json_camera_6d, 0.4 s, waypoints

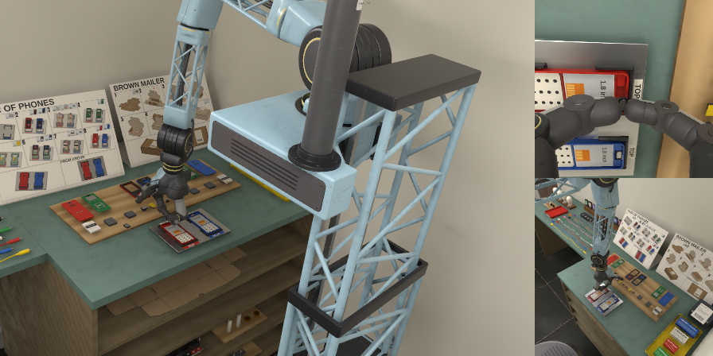R -301 123 1726, -16 84 52, -67 -48 56, 1, tips 0 -14 158, 30 118 163, 0 10 160, -30 118 162. Camera 1022, 13 -86 -49
{"arm": {"position": [-0.301, 0.123, 1.726], "rotation": [-0.721, 0.259, -0.643, -0.673, -0.479, 0.563], "gripper": 0.001, "thumb": [0.000, -0.014, 0.158], "index": [0.030, 0.118, 0.163], "middle": [0.000, 0.010, 0.160], "ring": [-0.030, 0.118, 0.162]}}

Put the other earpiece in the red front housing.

{"arm": {"position": [-0.301, 0.125, 1.726], "rotation": [-0.722, 0.255, -0.643, -0.673, -0.478, 0.565], "gripper": 0.000, "thumb": [0.000, -0.014, 0.157], "index": [0.030, 0.118, 0.163], "middle": [0.000, 0.009, 0.159], "ring": [-0.030, 0.118, 0.162]}}
